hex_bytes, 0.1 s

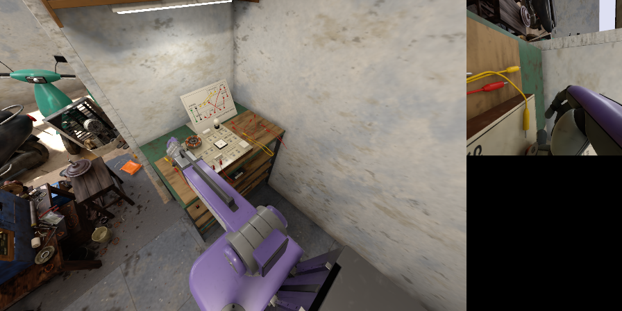R -343 729 689, 26 73 63, -90 -5 43, 7, tips 18 29 104, 18 66 105, 6 36 87, -9 31 78, -18 32 70. Base. Head -42 50. Camera 1673, 0 76 65, 100 0 0

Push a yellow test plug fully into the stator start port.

8047FB80883C7FB83CEC8800800800800800800800800800800800800800800800800800800800800
